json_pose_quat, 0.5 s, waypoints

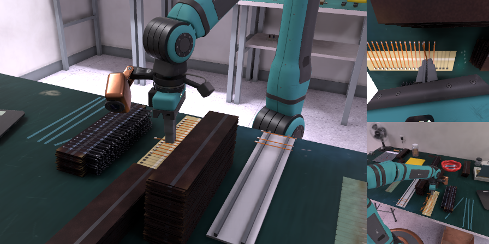R 497 -195 48, 0 1 -100, 99 17 0, 2. Camera 1165 100 470, -82 -33 -47, -37 93 1
{"arm": {"position": [0.497, -0.195, 0.048], "rotation": [0.004, -0.645, -0.764, -0.001], "gripper": 0.002}}

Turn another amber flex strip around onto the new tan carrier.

{"arm": {"position": [0.525, -0.202, 0.017], "rotation": [-0.001, -0.728, -0.686, 0.002], "gripper": 0.000}}
